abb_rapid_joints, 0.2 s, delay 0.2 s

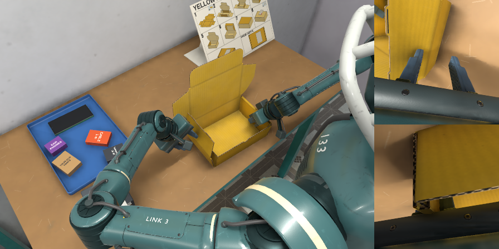R joints 77 44 -117 112 30 -59 95, 463 -182 24, 52 1 -86, -1 100 0, 9. L joints 71 46 -90 96 101 -54 41, 468 107 102, 1 -55 -83, 0 83 -55, 45. Torso joints 479. Base. Camera 3 416 879, 52 -34 -78, -55 -83 -1
T_ROB_R: MoveAbsJ [77.0,43.9,-116.9,111.7,29.6,-58.6,94.6], vmax, fine, tool0;
T_ROB_R: g_MoveTo 9.2;
T_ROB_L: MoveAbsJ [71.3,45.9,-89.6,95.6,100.6,-53.6,40.9], vmax, fine, tool0;
T_ROB_L: g_MoveTo 44.6;
Set_torso [479.0];
Set_base [0.0,0.0,0.0];

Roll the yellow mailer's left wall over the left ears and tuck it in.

T_ROB_R: MoveAbsJ [75.7,43.5,-117.0,111.2,26.4,-59.0,96.4], vmax, fine, tool0;
T_ROB_R: g_MoveTo 7.3;
T_ROB_L: MoveAbsJ [75.3,36.2,-93.4,94.4,91.5,-57.4,54.8], vmax, fine, tool0;
T_ROB_L: g_MoveTo 44.7;
